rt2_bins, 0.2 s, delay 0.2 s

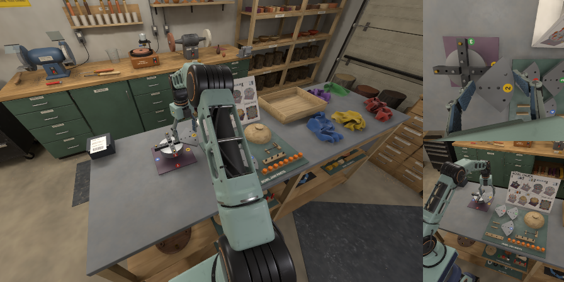R 658 -69 141, -1 -1 -100, 27 -96 0, 99. Base. Camera -5 99 716, 66 -31 -68, -43 -90 0

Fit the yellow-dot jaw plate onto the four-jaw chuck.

0 131 131 128 128 128 128 91 128 128 128
